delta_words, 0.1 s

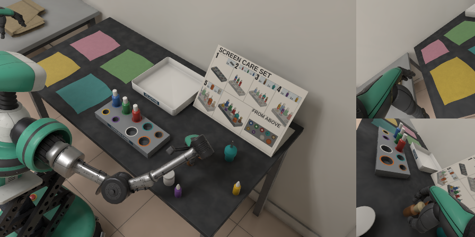R 56 1071 751, 0 100 -1, -14 1 99, 39, tips 15 21 124, 23 75 125, 6 75 125, -10 40 65, -21 39 59. L -761 909 1347, 0 100 0, -56 0 -83, 96, tips 15 12 123, 21 -106 124, 4 -106 125, -13 -107 122, -28 -104 102. Base. Camera 1124, 1 75 66, 100 -1 0

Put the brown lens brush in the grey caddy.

R down 4 close 3t500501500i501499500m500498500r500500500l500500500 L right 0 B500500500
